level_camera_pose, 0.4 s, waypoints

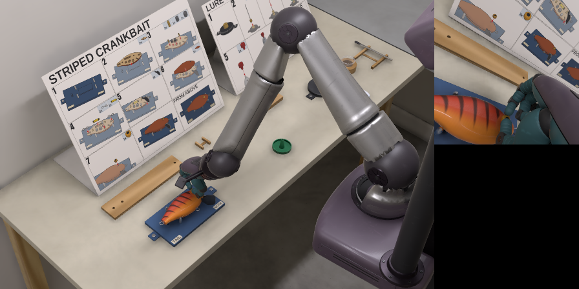R -55 1363 1161, 0 100 0, -57 0 82, 0, tips 17 35 105, 19 56 107, 6 43 73, -10 41 65, -21 40 59. Base. Camera 1408, 0 71 70, 100 -1 0
R486841540500600500443500582000t500500500i500500500m500500500r500500500l500500500 B500500500

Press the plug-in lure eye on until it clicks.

R487844540500600500443500582000t501504499i500497499m500500495r500500495l500500497
